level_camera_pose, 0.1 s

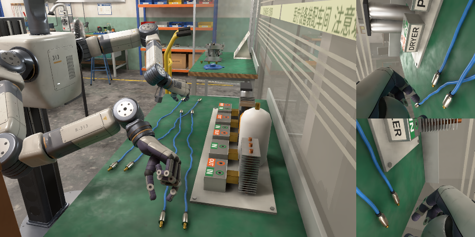R -40 404 503, -8 71 -70, 99 0 -11, 12, tips 15 27 124, 15 66 125, 6 44 74, -9 40 66, -21 39 60. L 13 405 1209, 4 71 70, -100 0 5, 13, tips 15 -27 124, 15 -66 125, 6 -44 75, -10 -40 67, -21 -39 60. Base. Camera 1278, 0 38 92, 100 0 0
R490601376492571430599500489012t500500500i500500500m500500500r500500500l500500500 L503601552504571570400500505013t500500500i500500500m500500500r500500500l500500500 B500500500

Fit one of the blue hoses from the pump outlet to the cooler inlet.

R490603376i500501500 L503603552504571570400500506013i500499500r500500499
